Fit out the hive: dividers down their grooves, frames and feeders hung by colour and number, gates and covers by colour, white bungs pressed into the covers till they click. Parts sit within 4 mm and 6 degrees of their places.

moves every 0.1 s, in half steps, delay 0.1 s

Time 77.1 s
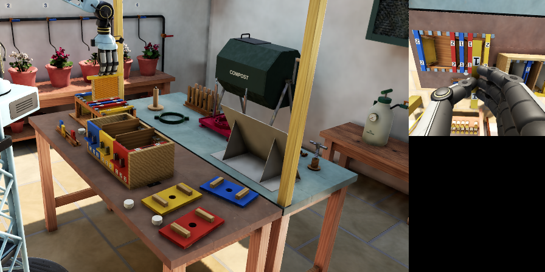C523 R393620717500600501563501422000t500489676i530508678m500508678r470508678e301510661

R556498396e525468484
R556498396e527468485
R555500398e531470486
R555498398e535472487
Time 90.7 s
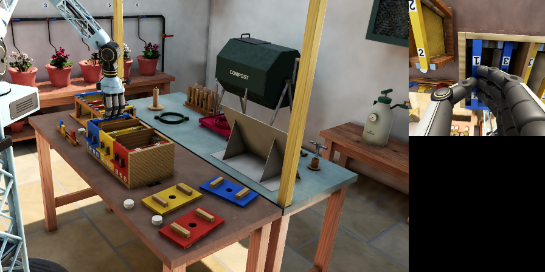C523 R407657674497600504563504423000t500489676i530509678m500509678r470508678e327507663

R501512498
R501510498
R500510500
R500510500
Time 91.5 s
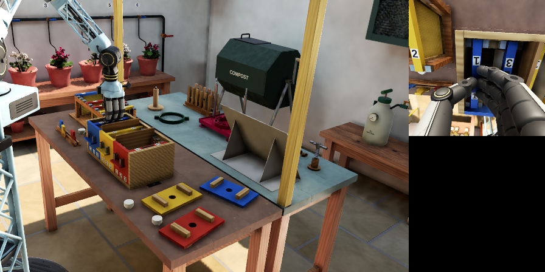C523 R407662674497600504563505423000t500489676i530509678m500509678r470508678e330510665

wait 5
Rt500532480i500483492m500483492r500482491
Rt500521488i500491495m500490495r500490495
Rt500503497i500502499m500502499r500502499
Rt500492500i500508500m500508500r500508500
Rt500491501i500509501r500509501
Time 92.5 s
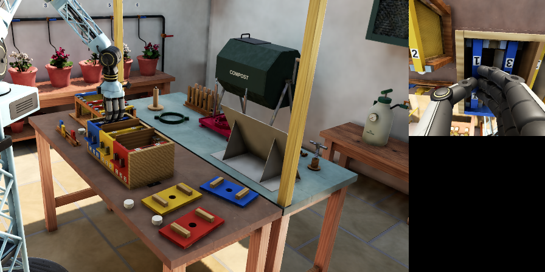C523 R407662674497600504563505423000t500489675i530510677m500510677r470509677e330510665

Ri500507501r500507501
hold
Ri500501500
R497496500i500499500
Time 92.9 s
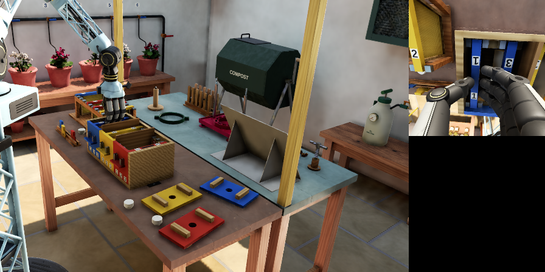C523 R408662674497600504563505423010t500483675i530517678m500516678r470517678e330510664

R497482500i500499500
R499464504t500497501
R498442516t500498500
R494438533t500499500
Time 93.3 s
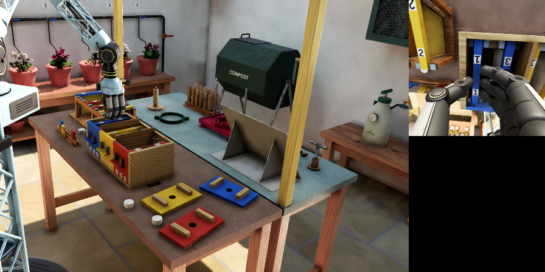C523 R407657675497600504563505423013t500481676i530517678m500516678r470517678e329507663

R483460563t500501500e458502498
R479484588498500499500t500501500
R474500601496500499500
R475500603
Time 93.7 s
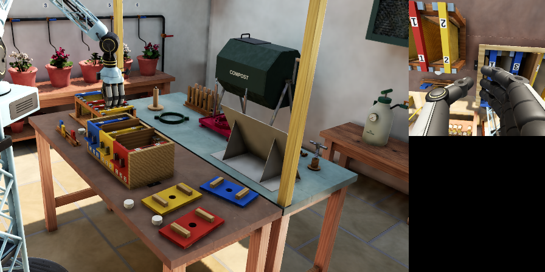C523 R404649689497600503563504423012t500481676i530517678m500517678r470517678e321506662

R475500603498500499500
R476500606500500497500e471546523
R473502606500500497500e471550523
R475504603e483548522
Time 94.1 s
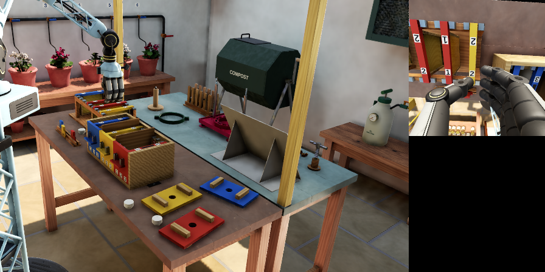C523 R399649710499600501563501422012t500481676i530517678m500517678r470517678e315515666

R478510597498500499500
R481520582
R485536555
R493540525
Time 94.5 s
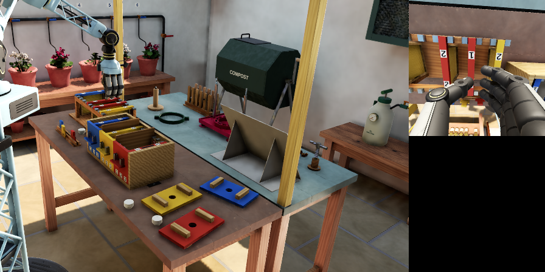C523 R395651728500600499563499422012t500481676i530517678m500517678r470517678e312526671

R501526506
hold
hold
hold
